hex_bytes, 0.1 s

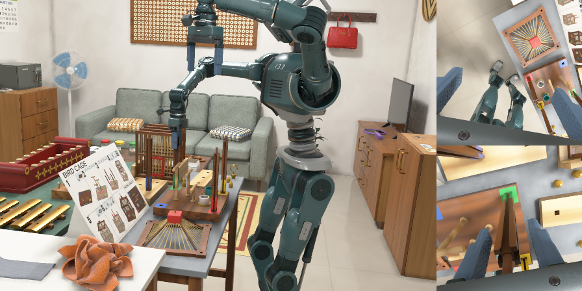R -157 453 1818, -1 100 0, 18 0 98, 46. L -38 92 1301, 0 100 0, -66 0 75, 110. Base. Camera 689, 1 24 97, 100 -5 0

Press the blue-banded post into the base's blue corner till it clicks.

80080177480080080095F800800800800800800000800800800
